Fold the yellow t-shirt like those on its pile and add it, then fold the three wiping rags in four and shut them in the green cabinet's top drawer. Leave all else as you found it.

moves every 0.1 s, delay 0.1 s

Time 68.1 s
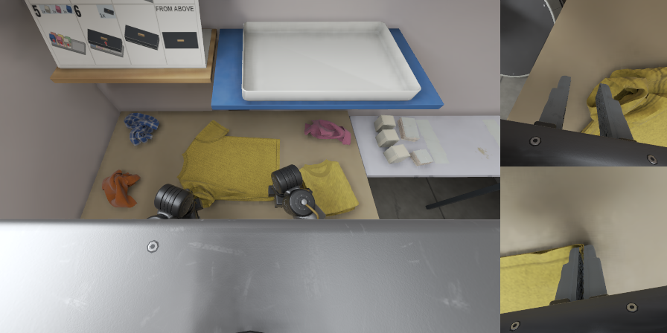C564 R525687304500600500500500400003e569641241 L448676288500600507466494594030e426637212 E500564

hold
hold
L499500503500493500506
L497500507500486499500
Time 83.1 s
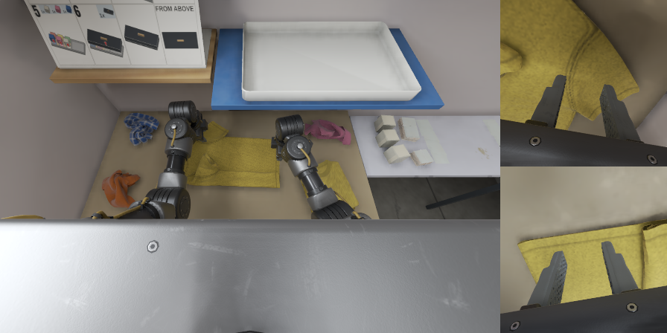C564 R529676351500599512495512401040e556635273 L447676374509596525486477596040e441630283 E500564

R500503517496500501500 L506503518499482490500
R499504517496500500500 L505503518499482490500
R499503517496500500500 L505504518500482489500
R500503516497500500500 L504502519500481489500
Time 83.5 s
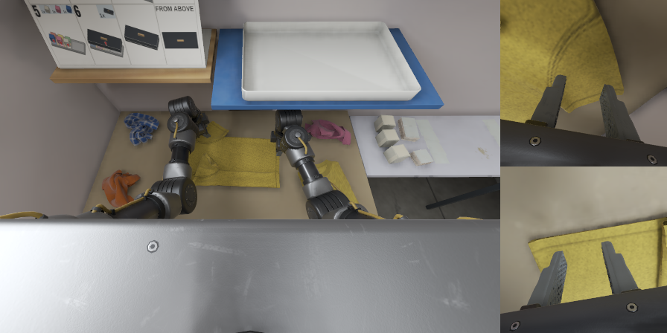C564 R528677358500600506495506400040e552632280 L448677381516595527460482590040e446626288 E500564

R500502516497500500500 L505503518499481489500e514486516
R500503516497500500500 L505502518499482490500e512485517
R500503517496500500500 L506503518499482490500
R500504517496500500500 L505503518499482490500
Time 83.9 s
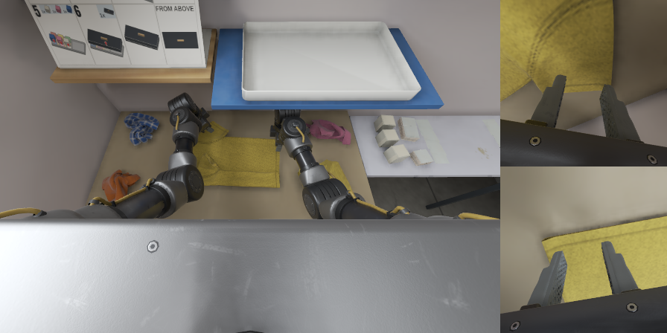C564 R528679365500600501495501400040e549626289 L450678389523592531435491576040e451620296 E500564

R499503517496500500500 L505503518499481490500
R500503516497500500500 L504503518500481490500
R500503516497500500500 L504504518500483490500
R500508512 L505508515500489493500
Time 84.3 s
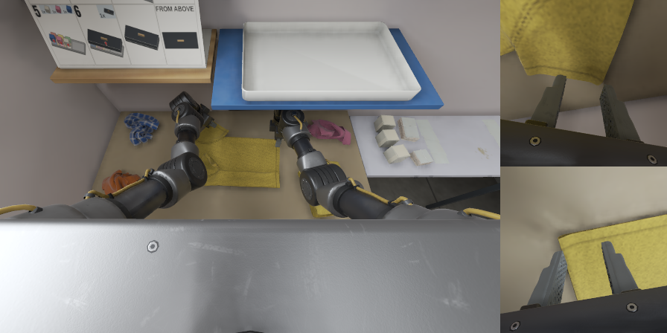C564 R528680370500600497495497400040e547621296 L452679395527589536420500560040e453616300 E500564

R500512508 L504512513
R500516504 L503515510
R500515504 L502515509
R500513503 L502512506
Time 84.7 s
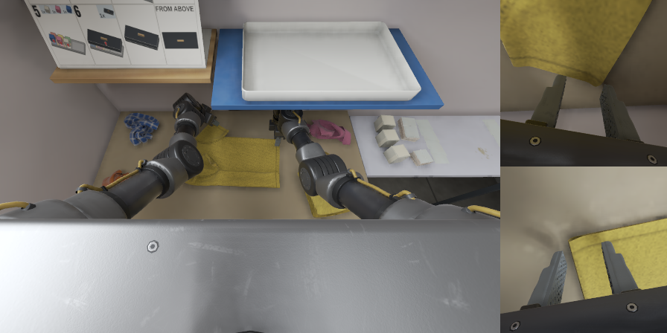C564 R528685373500600495495495400040e546617301 L454684400529588537416504555040e451611306 E500564

R500509502 L500509503
R500507500 L500506500
R500506499 L500505500
hold
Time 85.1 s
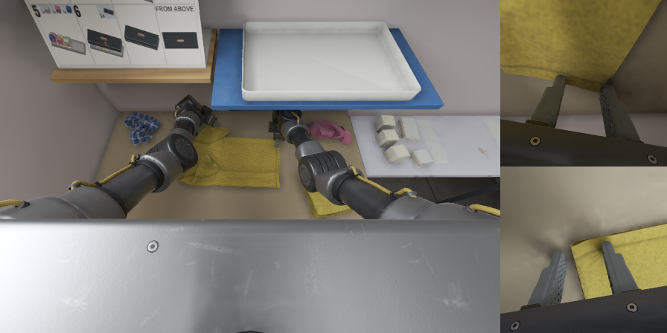C564 R528688374500600496495496400040e545615303 L454687401528588538416504555040e447608309 E500564

hold
hold
hold
R500502500
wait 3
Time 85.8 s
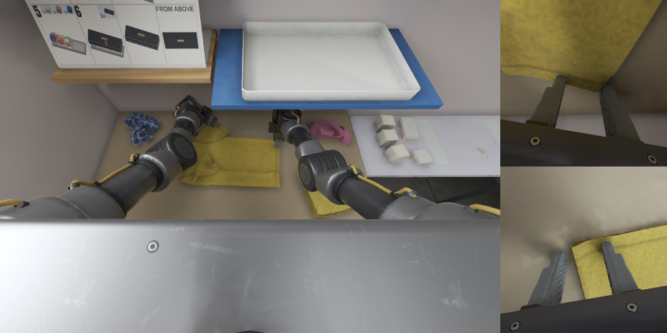C564 R528689374500600496495496400040e545614304 L454687402528588538416503555040e447608310 E500564

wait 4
R500502500500500500497 L500503499499500500497
hold
R500502499 L501503499
R500502499500500500497 L501503499500500500508
hold
R500502500500500500497
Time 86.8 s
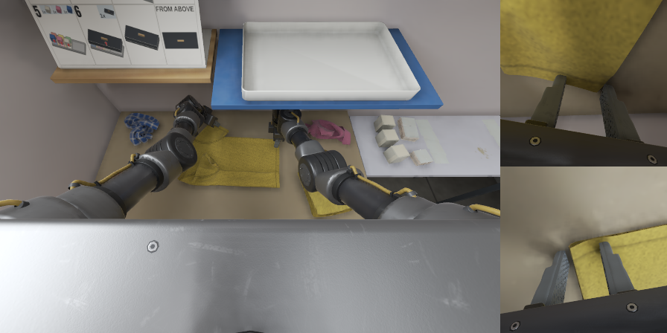C564 R528689374500600496495496400035e545615303 L454687402528588538416503555040e447608310 E500564

L501503499499500499508
R500502501500500500497
hold
R501502501500500500497 L501503499499500500508
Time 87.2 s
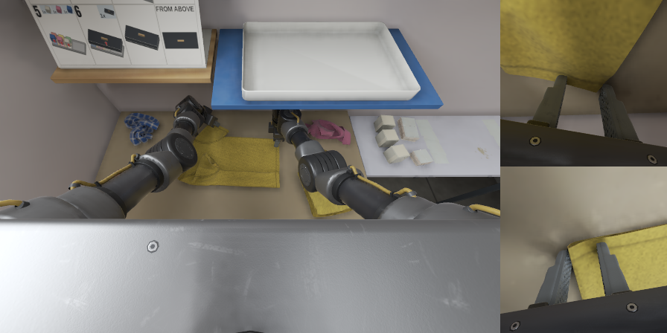C564 R528689374500600495495495400030e545615303 L454687402528588538416503554036e447608310 E500564

hold
R501502501501500500497 L502503499499500500508
hold
R500502501501500500497 L502503499499500499508
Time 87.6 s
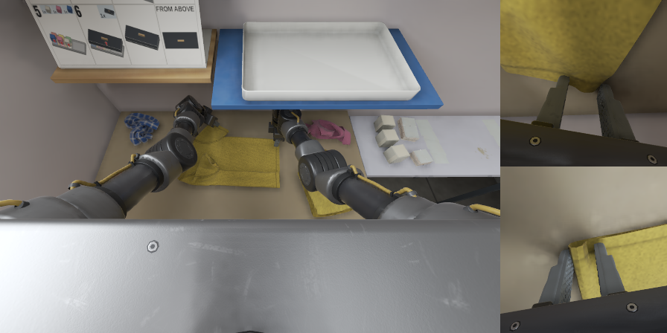C564 R528689374500600495496495400025e545615303 L454687402528588538416503554033e447608310 E500564

R501502501500500500500
R501502501500500500497 L501503499499501499508
hold
R500502501500500500497 L502503498499500500508
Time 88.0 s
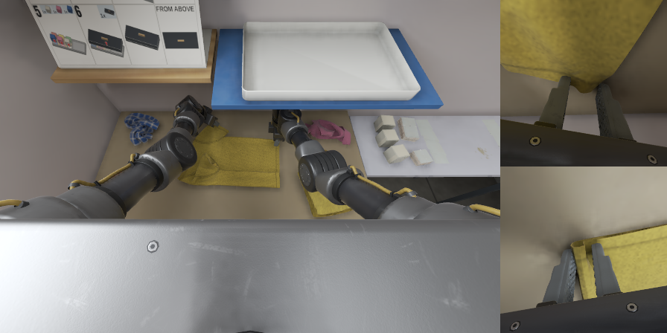C564 R528689374500600495496495400019e545615303 L454687402528588538416503554030e446608310 E500564

hold
R501502501500500500497 L502503498499500500508
hold
R501502501501500500497 L501503499500501500508
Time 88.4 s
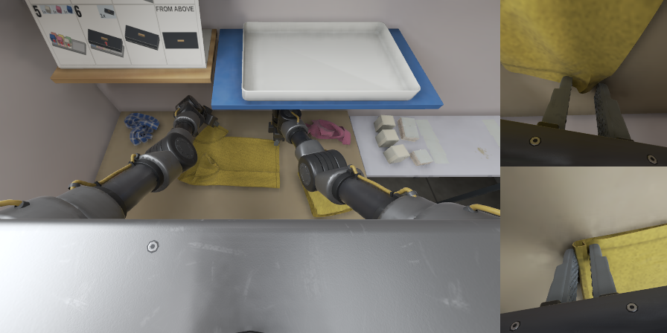C564 R528689374500600495496495400014e545614304 L454687402528588538416503554027e447608310 E500564

hold
R501503500500500500497 L501503499499500500508
hold
R500503500500500500497 L501503499499500500508
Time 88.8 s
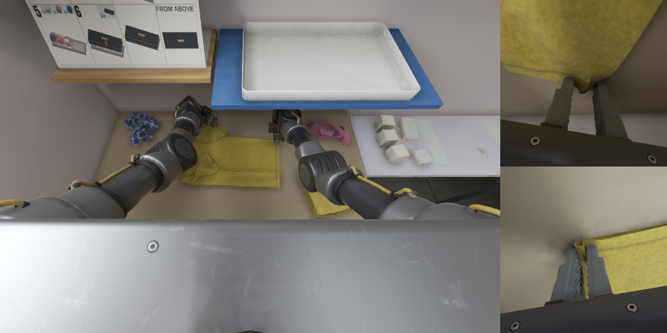C564 R528689374500600495496495400009e545614304 L454687402528588538416503554023e447608310 E500564

hold
R501503501 L502503499500500500508
hold
L501503500499500499497
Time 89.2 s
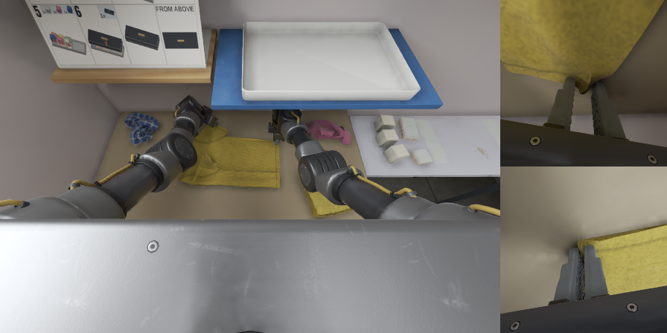C564 R528689374500600495496495400004e545615303 L454687402528588538416503554020e447608310 E500564

hold
L501503500499500500497
hold
L501503499500500500497
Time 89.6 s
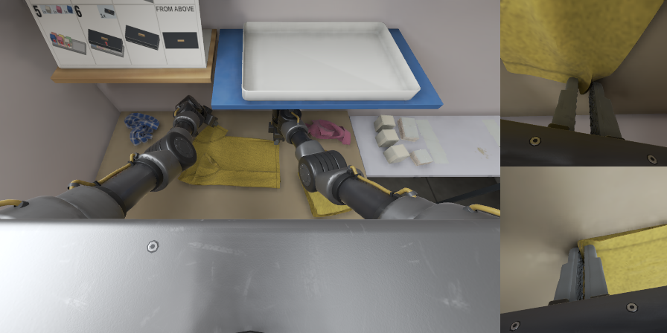C564 R528689374500600495496495400004e545615303 L454687402528588538416504554015e447608310 E500564

hold
L501503499500501500497
hold
L501503500499500500497
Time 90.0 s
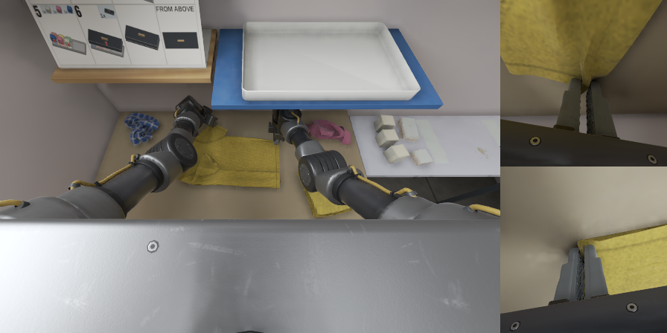C564 R528689374500600495496495400004e545615303 L454687402528588538416503555009e447608310 E500564

hold
L500503500
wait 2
R501503500 L501503499
hold
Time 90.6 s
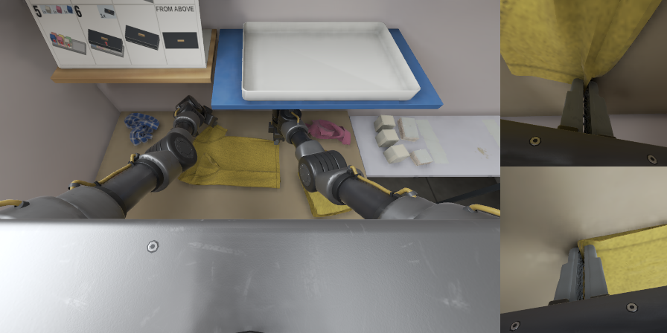C564 R528689374500600495496495400004e545615303 L454687402528588538416504554004e447608310 E500564

R501503499 L502503499
hold
R501503498 L502503498
R501503498500500500497
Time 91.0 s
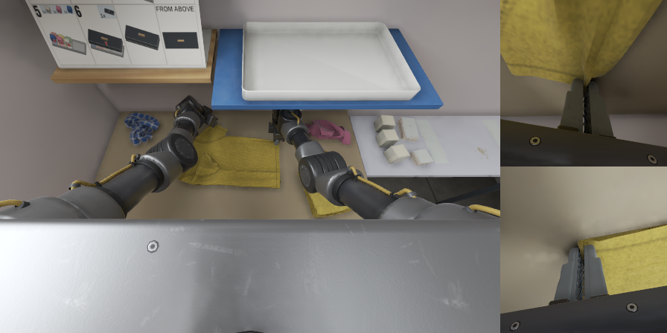C564 R528688374500600496496496400004e545615303 L454687401528588538416503554004e447608310 E500564

L503503498
R500503498
L503503498
R501503498 L503503498
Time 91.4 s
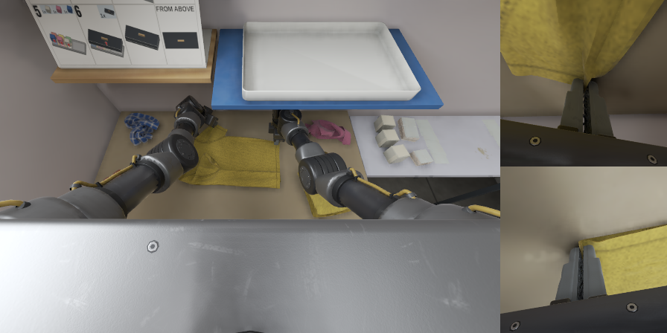C564 R528688373500600496496496400002e546616302 L455687401528588538416503554004e448609309 E500564

R501503497
R501503497499500500508 L503503498
hold
R501503497 L503503497
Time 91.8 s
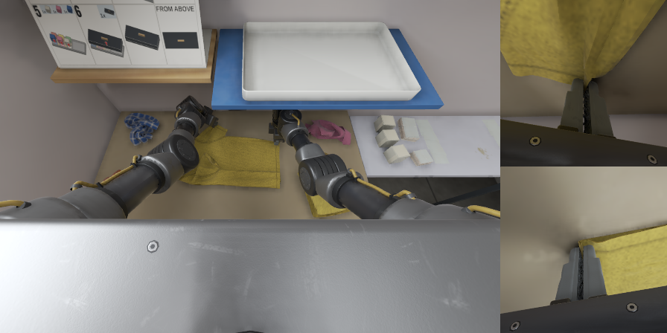C564 R528688373500600496496496400002e546616301 L455687401528588538416503554004e448609309 E500564

L503503497
R500503496 L504503497
hold
R501503496 L504503497
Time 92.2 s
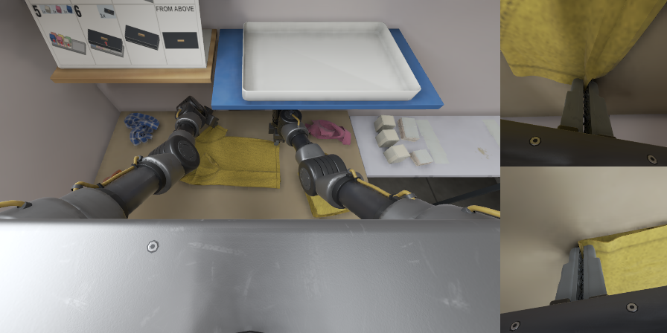C564 R528688373500600496496496400003e546617301 L455687401528588538416503554004e448609309 E500564

hold
R501503496
L504503497
R501503496
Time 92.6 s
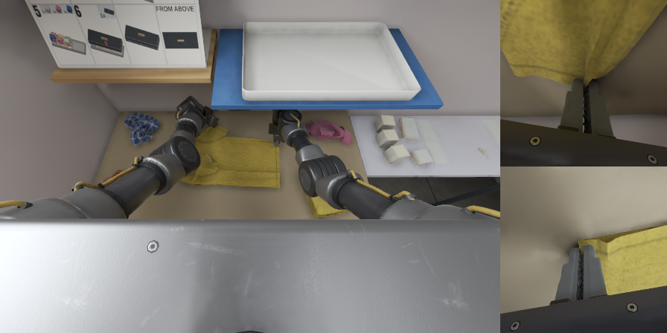C564 R528688372500600496496496400003e546617300 L455687400528588538416503554004e449609308 E500564

R501503496
L503503497
hold
R501503497 L504503497
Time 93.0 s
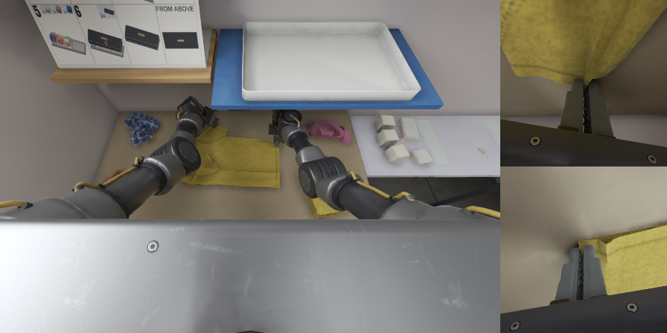C564 R528688372500600496496496400003e546618300 L456687400528588538416503554004e449610308 E500564

hold
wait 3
R500503497499500500490
hold
hold
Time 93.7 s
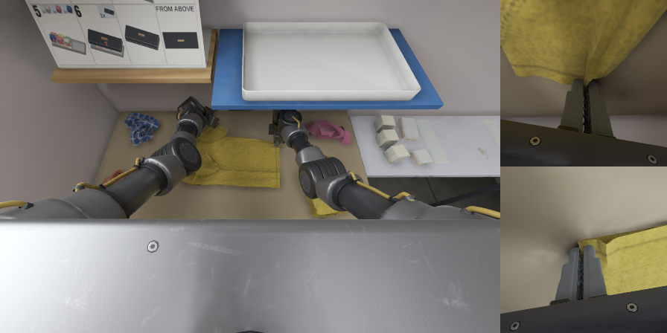C564 R528688371500600496496496400003e546618300 L456687400528588538416503554004e450610308 E500564

R501503498
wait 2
L502503498
Le496504498
Le492506496
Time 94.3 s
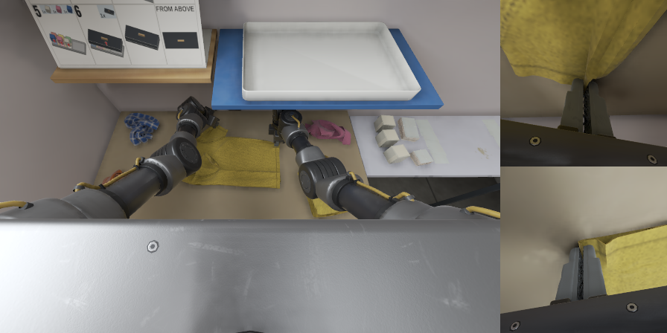C564 R528688371499600496496496400002e546618300 L456687400528588538416503554004e449610308 E500564

Le490508495
R501502497500500500500 L501499495502504502500e493514488
R501499496501500500500 L501493490505509506500e501522476
R501497494502500500500 L501487486508512509500e506528468
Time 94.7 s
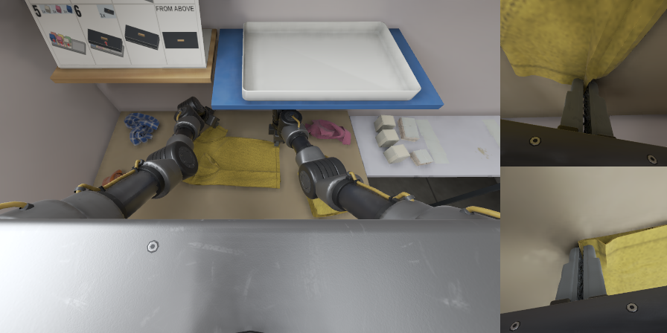C564 R528688371499600496496496400002e546618299 L456687400528588538416502555004e447613306 E500564

R500495494502500500500 L501482484509514510500e507527466
R500494494502500500500 L500480483510514511500e505524467
R499493495502500500500 L499480482509514512500
R499493495503500500500 L498480482509513512500
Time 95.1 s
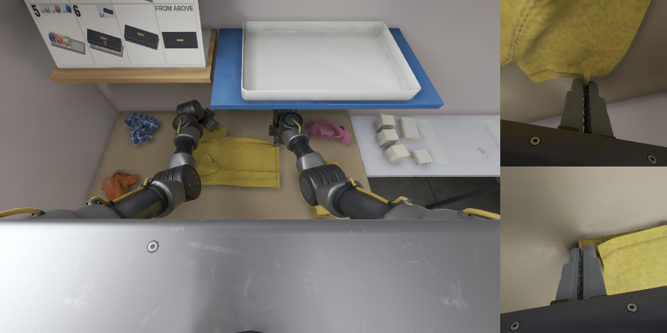C564 R528687369499600499496499400002e547622294 L456680394523587544429483569004e449624291 E500564

R500493495503500500500 L498480480508513513500
R500493494503500500500 L498479479507514513500
R500493494 L499479479506514513500
R500493493502500500500 L498479478504514513500
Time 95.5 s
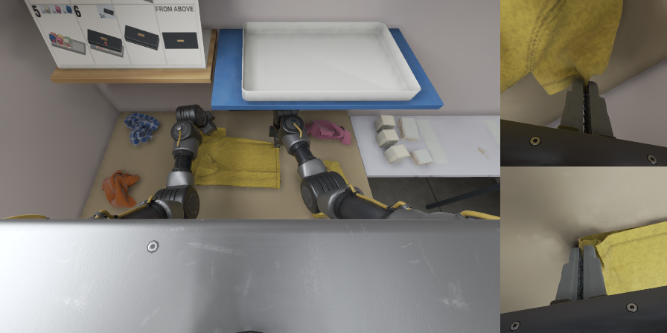C564 R528684367499600502496502400002e548625291 L455674387517585549444467576004e447630282 E500564

R500493494503500500500 L498480477503514513500
R500493493 L498481477502514512500
R499493493502500500500 L498482477502514512500
R499493493502500500500 L498483476501514512500
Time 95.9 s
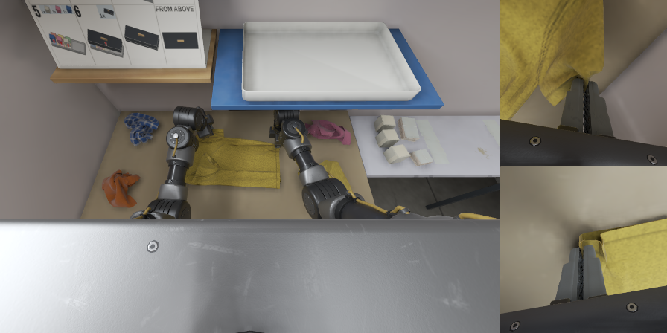C564 R528682365499600505496505400002e549627287 L455666378512585551465456583004e441634275 E500564

R499494493503500500500 L498484475501514513500
R500495492503500500500 L498486475501514513500
R500496493503500500500 L498489475500514512500
R500498492 L497494475499514512500
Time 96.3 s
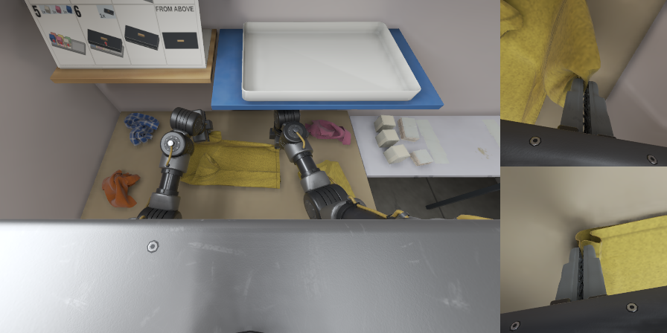C564 R528679362499600509496509400002e551630283 L454660369507586550488450586004e434636269 E500564

R499500493 L498500475498514511500
R500501493 L498506474496515511500
R500503493 L498510475495515510500
R500503493499500500500 L497512475495515509500
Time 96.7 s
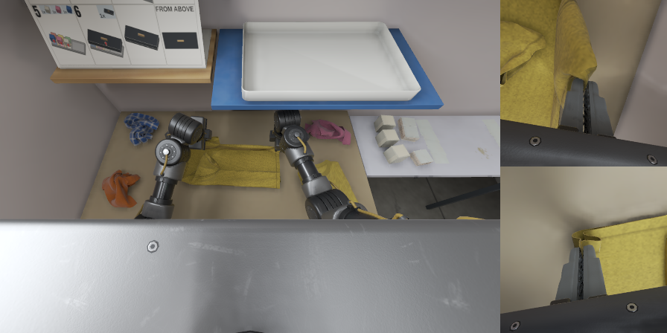C564 R528679359499599510496510401002e552631280 L453659360503588548512452587004e430638264 E500564

R500504493 L497514475496515509500
R499504493 L498516475496516509500
R499505493 L498517476495516509500
R499505494 L498518477494516508500
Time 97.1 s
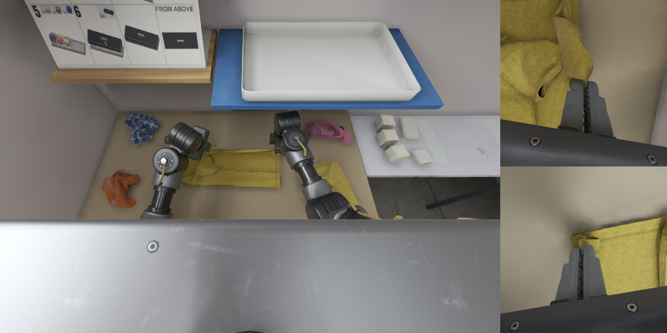C564 R528680357499600509496509401002e552632278 L452664350501591542534460585004e430639258 E500564

R500505494499500500500 L498518478494516507500
R500505494 L498518479494516507500
R500505494 L498519479494516506500
R500505494 L498518480493516506500e505502487
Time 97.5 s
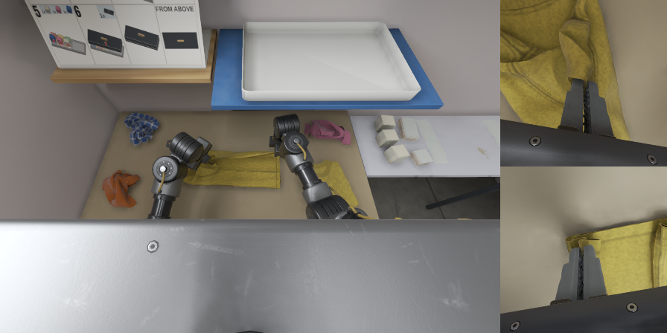C564 R527682354499600508496508400002e552633276 L451671342500594535555471578004e431640252 E500564

R500505495 L498518481493517505500
R500506495499500500500 L498517482492517505500
R500505495 L499517483493517505500
R500505495 L499517484493517505500
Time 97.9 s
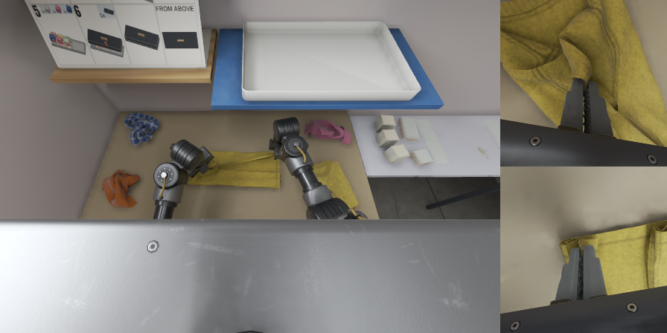C564 R527684352499600508496508400002e553634275 L451678334500597526574483565004e435641247 E500564

R500505496 L498517485493517504500
R500503497 L498512489494513503500
R500502498
hold
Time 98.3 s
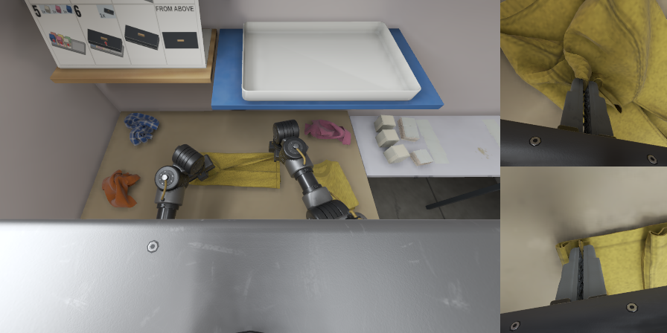C564 R527686351499600507496507400002e553634274 L450684329500598518586491551004e437641246 E500564

hold
hold
hold
R500500499500500500523 L500500500500500500522
R500500498 L499500499
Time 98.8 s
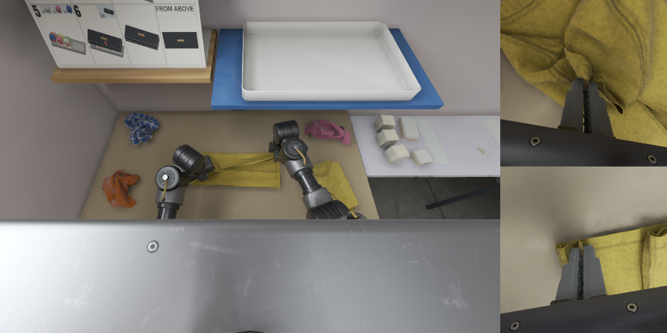C564 R527686351499600507496507400002e553634273 L450684329500598517586492550004e437641246 E500564

R500500495 L496500497
R500500492 L494500496
R499500489 L493500495
R499500489 L493500495
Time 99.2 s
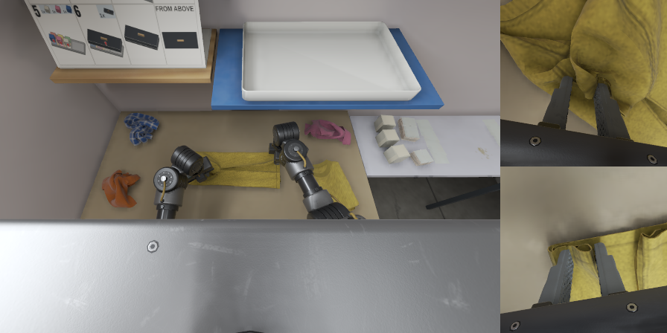C564 R527686348499600507496507400025e553635272 L449684328500598517586492550026e437641245 E500564

R499499488 L493499495
R499500486 L493498495
R499499485 L494497496
R499499485 L494497496
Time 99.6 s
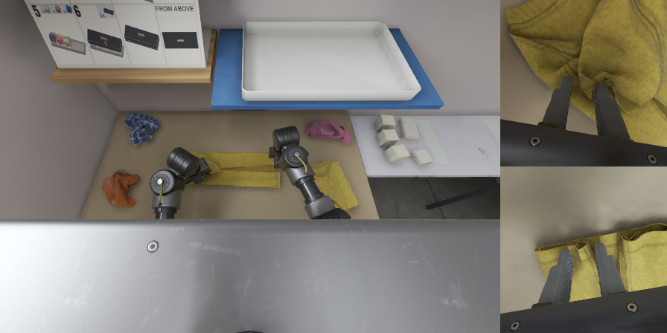C564 R527686344499600507496507400025e555637268 L446683326500598517586492550026e438641243 E500564

R500499484 L495497496
R501498485500501500500 L494497495500499500500
R505492489503502500500 L494491496502494498500
R510484494506503500500 L495485496504489497500
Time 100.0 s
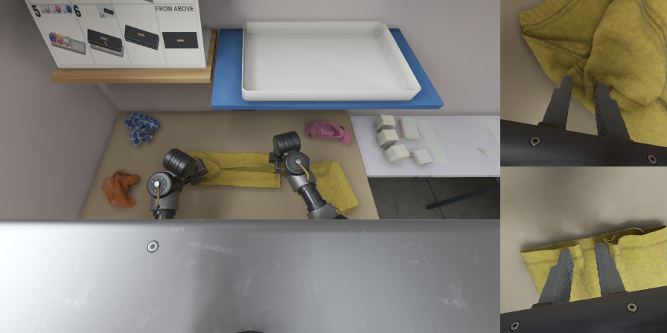C564 R527684337499600508495508400025e558638262 L444682324500598518585491551026e441641240 E500564

R515478496508504501500 L496481497505485496500
R517477496509505501500 L496480497505484496500
R517477496509505501500 L495480497505484496500
R516477496509505501500 L495480497505484496500
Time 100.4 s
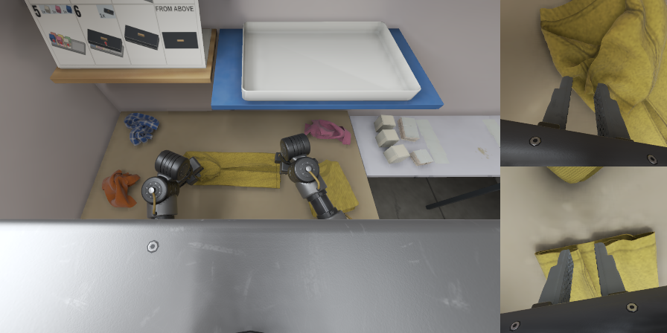C564 R532677336499598518490518402025e563639258 L442675323501597524574483565026e443641238 E500564

R516477497509505501500 L495480498505484496500
R515479497509504501500 L495482498505484497500
R510486498506502500500 L497488498503489498500
R504493499503501500500 L499494499
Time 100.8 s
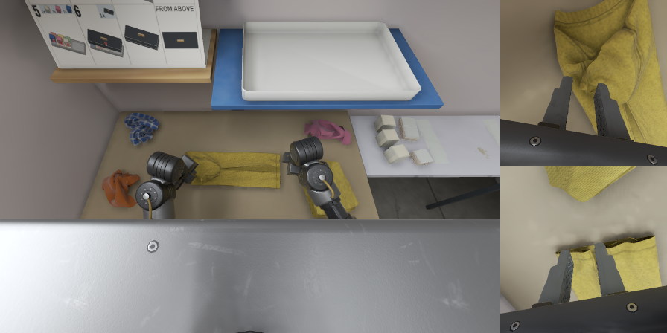C564 R538668335499595530484530406025e573640253 L440668322499595531558475578026e444641234 E500564

hold
hold
hold
R510499498501503501529 L510500503501493498518
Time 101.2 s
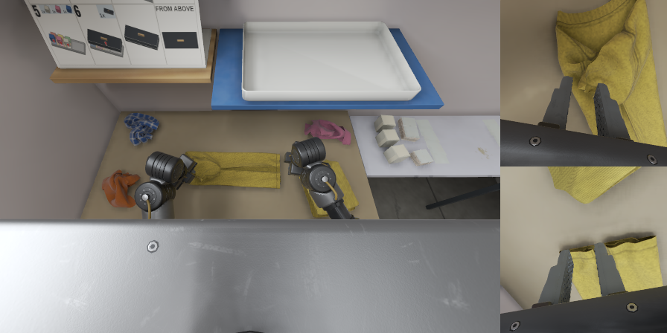C564 R538668335500595531483530406025e574640253 L440667322500595530557475578026e445640234 E500564

R520497496501506502500 L521500505501486495500
R528496494502508503500 L528501507501481493500
R528496494502509504500 L530501507501480492500
R528496494502509503500e504501483 L529501508501480492500
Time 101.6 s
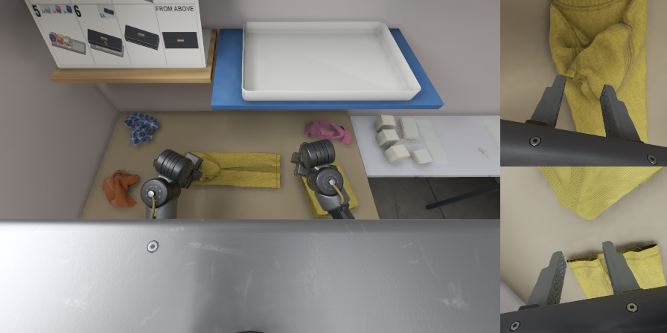C564 R546667334499595533476531408049e575640250 L448667324500595532541471586044e440641236 E500564

R526496495502509503500e503501485 L529501507501481492500
R527496495502508503500e501501486 L529500508501481493500
R527496495502508503500e496501485 L530501507501481493500
R527496494502508503500 L530500508502480493500
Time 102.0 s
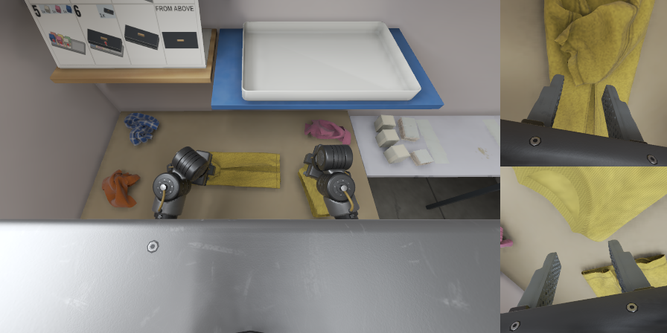C564 R556665332498594535464532412054e575640243 L459668327500594533516467593044e433641241 E500564

R527495495502509503500 L529501507501480492500
R527496495502509503500 L528501507501480492500
R527495495502508503500 L529501507501481492500
R527496494502508503500 L529500507501481493500
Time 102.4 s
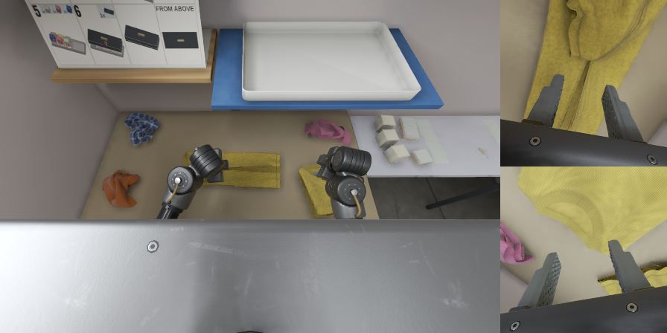C564 R566664330498593538453533418054e571641238 L469668330500594535488465593044e429641250 E500564

R527496494502508503500 L529500507501481492500
R527496495502509502500 L529500507501480492500
R528496495502509502500 L529501507501480492500
R528496495502509503500 L529501507501480493500
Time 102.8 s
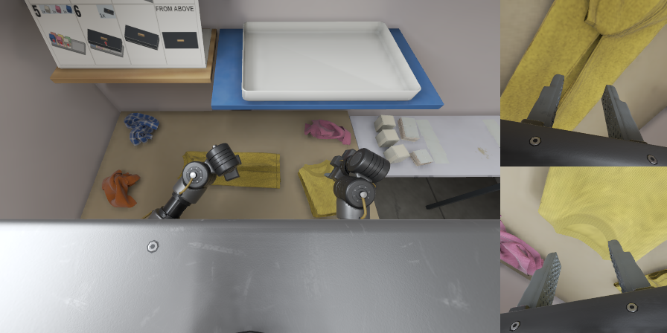C564 R577662327499591541442533425054e563641236 L482668333500593537458467585044e428638262 E500564

R527496495502508503500 L529501507501481493500
R521497496501507503500 L529503506501481492500
R516498496501507502500 L530506504501482491500
R512499496501506503500 L531508502501482491500
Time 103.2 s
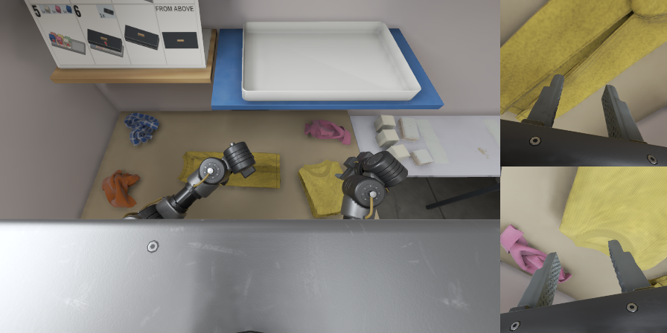C564 R586661326499590543434531432054e558641239 L493670335500593538436471571044e431636271 E500564

R511499496501506503500 L532508503502482491500
R510499497501506503500 L531508503501482491500
R511499498501506502500 L531509503501482491500
R511499497501506502500 L531509502501482491500
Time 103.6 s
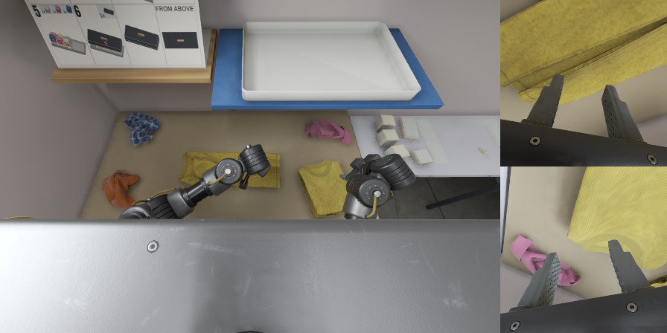C564 R589660324499590544428530437054e556641240 L503673336501592539420477555044e435634276 E500564

R511499497501506503500 L532508503502481491500
R511499496502506503500 L531508503501481491500
R511498497502506503500 L531508503501482491500
R511498497501506503500 L531508503501482491500
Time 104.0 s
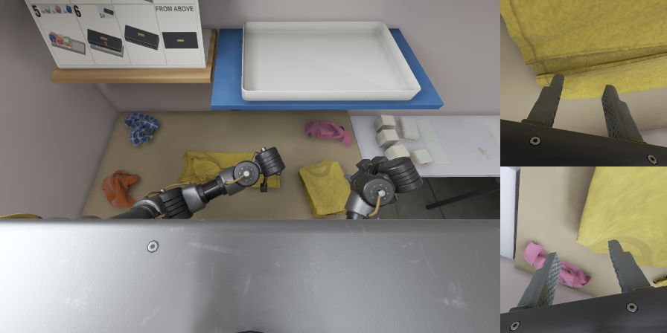C564 R594660323499589546422528444054e553641243 L516676338501591541406488531044e445630282 E500564

R510498498501506503500 L529509503501483492500
R507500498 L521512502501489494500
R503500499 L512516500
L504518500500499499500
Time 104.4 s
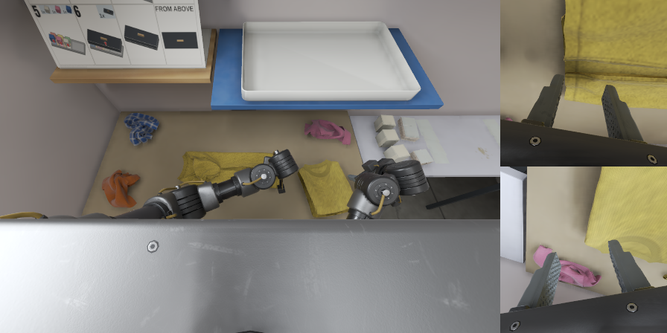C564 R596660323499588547418526449054e552641245 L524680339502591542401495515044e452628283 E500564

L502518500
L501514500e502499501
L501508500e500498503
Re504501498 L501505500e499499503
